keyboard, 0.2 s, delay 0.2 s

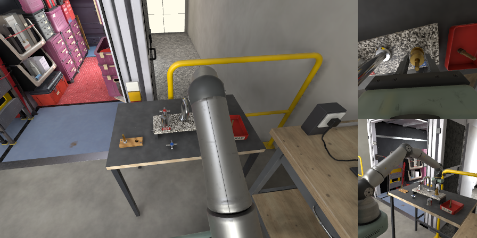R 128 634 691, 0 100 0, 100 0 1, 44. Base. Head -8 44. Camera 736, 0 70 72, 100 0 0

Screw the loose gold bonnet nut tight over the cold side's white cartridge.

> r1 q12
